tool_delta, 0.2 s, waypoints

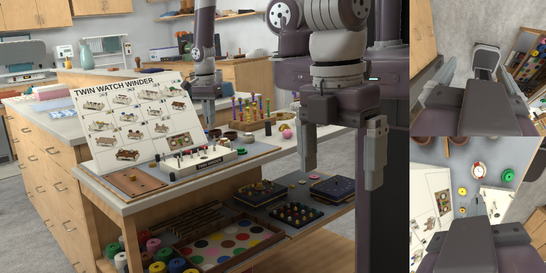R -11 276 1220, 0 100 1, 81 0 -59, 4. L 171 205 498, 0 100 0, -60 0 80, 94. Base. Camera 401, -3 26 96, 99 10 0

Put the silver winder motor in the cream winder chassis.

R458519496500499490496 L500500500500500500500 B500500500
